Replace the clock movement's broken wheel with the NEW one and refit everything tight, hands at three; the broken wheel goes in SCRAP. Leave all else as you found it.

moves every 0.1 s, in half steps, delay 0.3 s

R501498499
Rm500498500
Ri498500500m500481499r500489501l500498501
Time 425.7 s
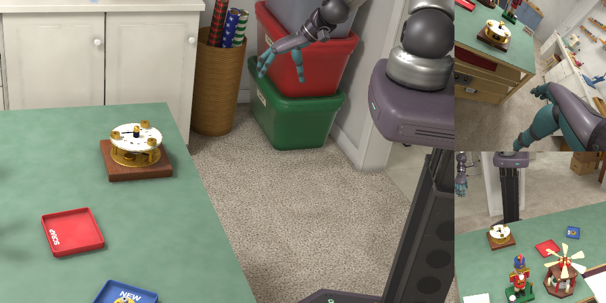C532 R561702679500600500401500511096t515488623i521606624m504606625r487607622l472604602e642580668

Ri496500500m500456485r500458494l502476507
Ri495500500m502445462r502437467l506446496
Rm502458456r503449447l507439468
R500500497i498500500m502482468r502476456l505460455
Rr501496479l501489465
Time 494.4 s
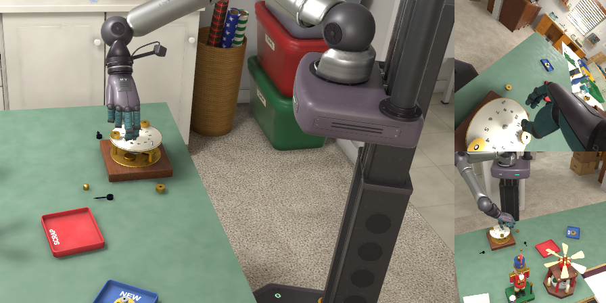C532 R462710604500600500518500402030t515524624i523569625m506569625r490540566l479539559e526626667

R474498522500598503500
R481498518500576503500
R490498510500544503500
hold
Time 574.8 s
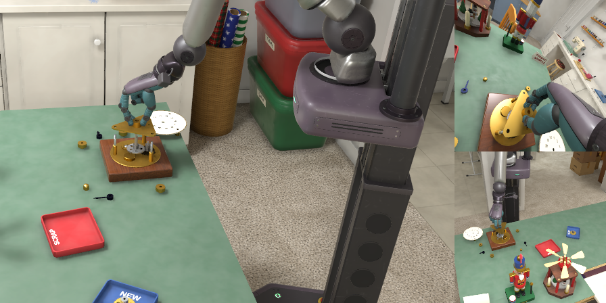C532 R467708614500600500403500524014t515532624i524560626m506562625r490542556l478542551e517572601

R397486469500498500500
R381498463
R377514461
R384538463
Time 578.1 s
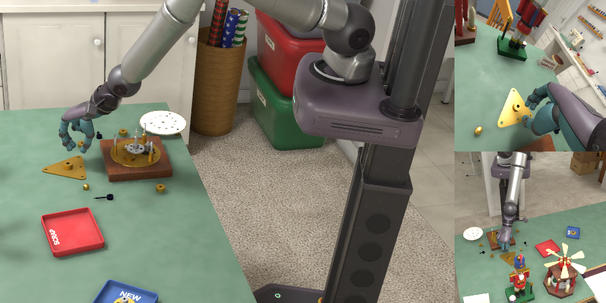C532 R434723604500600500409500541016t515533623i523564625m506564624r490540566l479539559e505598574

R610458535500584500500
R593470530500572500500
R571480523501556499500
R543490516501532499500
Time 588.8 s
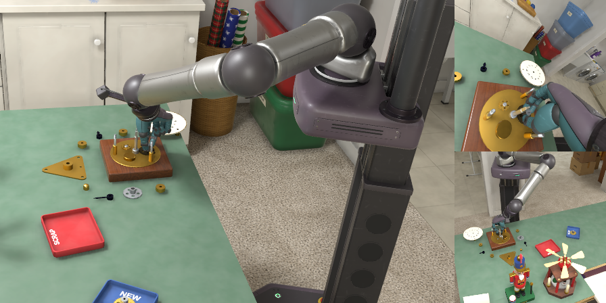C532 R474727617500600500527500596008t515534624i524556626m507557626r490540566l479539559e523630535

R503478503t501512496i498496497m499492497r500500497l501500497
R503460503t501511496m499494497
R501444501i499495498r500500497l501501497
R501434501r500500497
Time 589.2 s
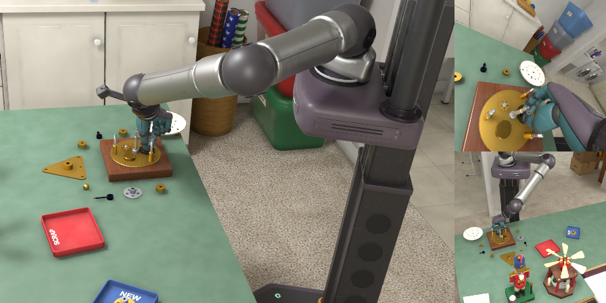C532 R474725617500600500527500596005t515535624i524554625m506556625r490540564l479539558e523629535

R503432500l500500498
R504436501r500500497l500500498
R504442501
R501462501r500501497l500501498e507482496
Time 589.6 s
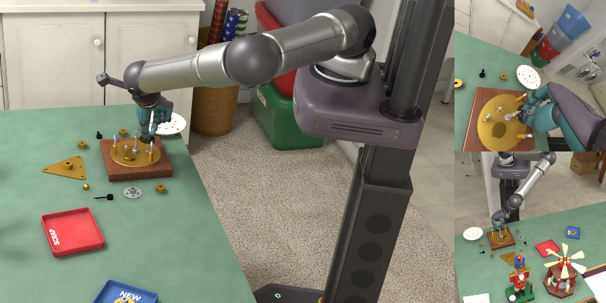C532 R473717617500600500527500596004t515536624i524554625m506556625r490540561l479540555e524624534

R503480503e504494496
Re500504497
Rt500509497r499501498l500501499
hold
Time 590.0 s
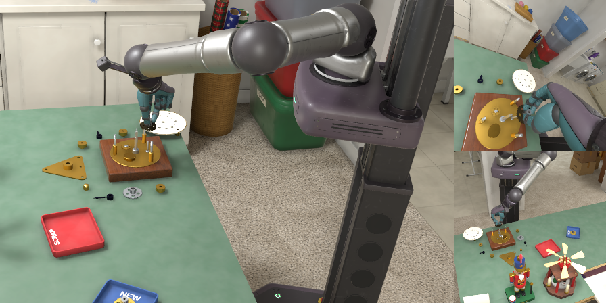C532 R474708617500600500527500596004t515536624i524554625m506556625r491541558l479540553e526618534

hold
R501498501r500502499l500500499
hold
hold
hold
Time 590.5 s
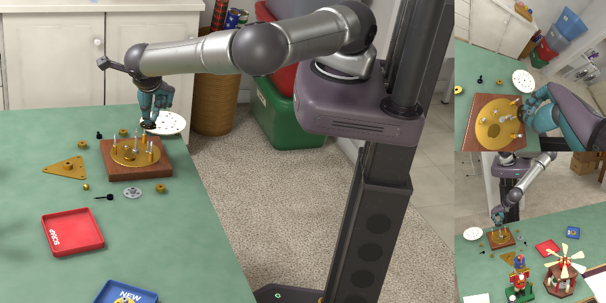C532 R474708617500600500527500596004t515536624i524554625m506555625r490543556l478542551e526618533

R494490486500496500500
R485484467500492500500
R471486434500484500500
R460500411500476500500
R454512394500472497500
R451522388500470497500e533526473
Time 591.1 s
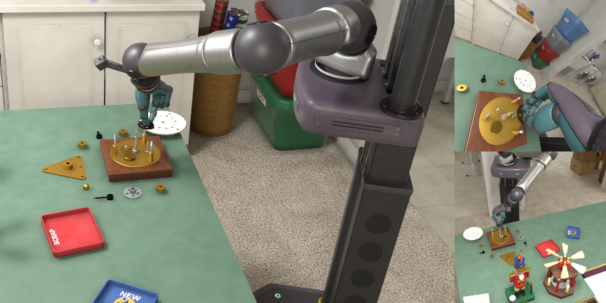C532 R472706613500600500524500597004t515536624i524554625m506555625r490543556l478541551e527618533

R450526387500470497500e526532478
R450530390501470499500e523534481
R450530390500470500500e515532487
R451532391499470499500e512536490
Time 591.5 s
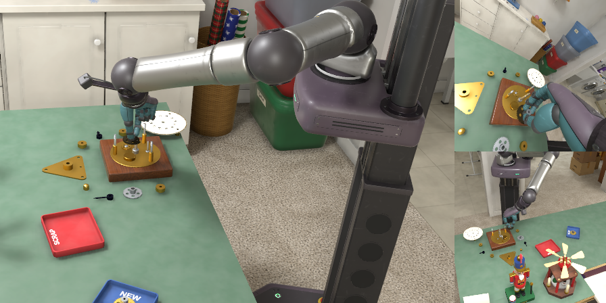C532 R464708595502600501508499600004t515536624i524554625m506555625r490543556l478541551e533619528

R453534390499470499500t499510497e505536494
R451534388501470499500e500540497
R451536391501470499500e497542503
R451536391501470499500e492548506
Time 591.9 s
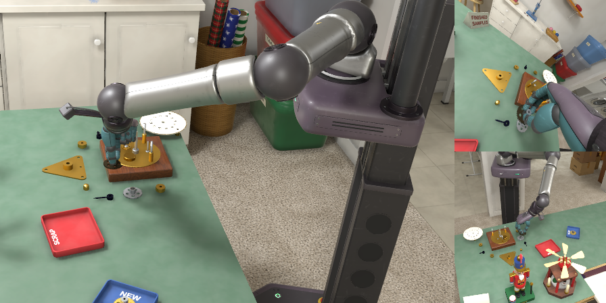C532 R455714576503600501490499600004t515536624i524554625m506555625r490543556l478541551e537625525

R451538394499470499500m500494497
R454538397499472499500t500512496i498494498m500493497
R462530412500476500500t500514495m500492496
R471522434500482500500i498493497
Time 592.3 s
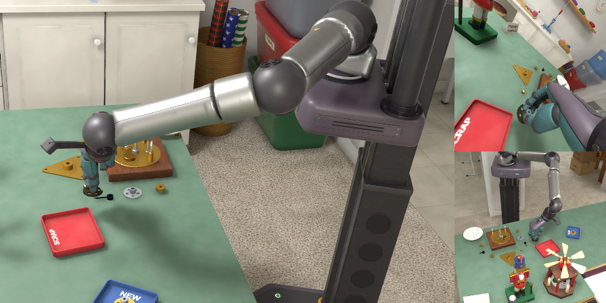C532 R445721555504600503471498596004t515536624i524554625m506556625r490543556l478541551e536634526

R485512464t501515495
Rt500512496i499494498m500493497
R500500497t500509497i499496499m500494498
R503498500
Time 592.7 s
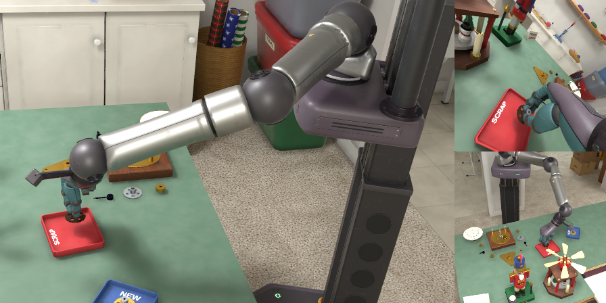C532 R439726542504600504460498591004t514536624i523554625m506556625r490543556l478541551e532640529

hold
Rm499494497
hold
hold
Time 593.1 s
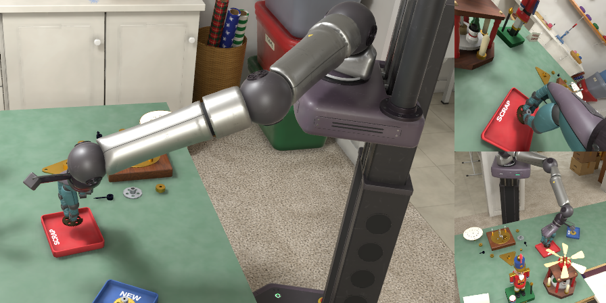C532 R439726541504600504459498591004t514536624i523554625m507556626r490543556l478541551e532640529

R500496503
hold
hold
hold
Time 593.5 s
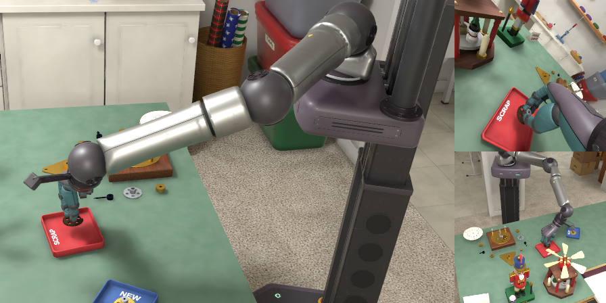C532 R439726541504600504459498591004t514536624i523554625m506556625r490543556l478541551e532640529

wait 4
R501520501
R501540501
R503546503
R502534504
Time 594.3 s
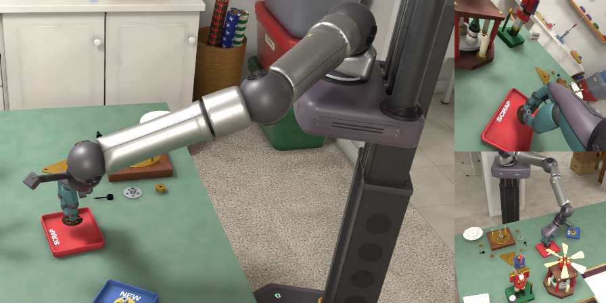C532 R439726541504600504459498591004t514536624i523554625m506556625r490543556l478541551e532640529

hold
R501506501
hold
hold
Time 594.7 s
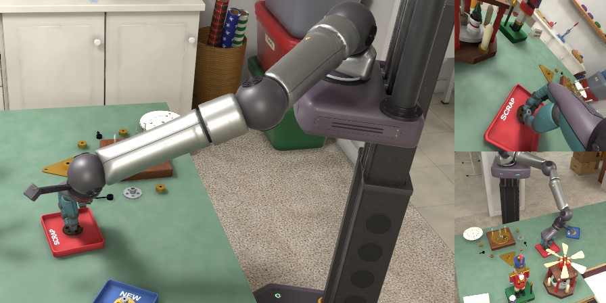C532 R439733541504600504459498591004t514536624i523554625m506556625r490543556l478541551e530645531

hold
Rt500507498i499496499m500495498
Rt500502499i500499499m500498499
Rt500499500i500501500m500501500
Rt500497500i500504500m500503500
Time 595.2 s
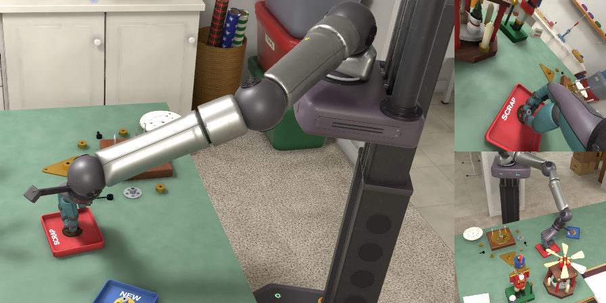C532 R439734541504600504459498591004t514536624i523554625m506556625r490543556l478541551e530645531

Rt500496500i500505500m500505500
Rt500492500i500512500m500510500r500498504l500499504
Rt501495500i500509500m500508500l500499503
Rr500498507l501498506
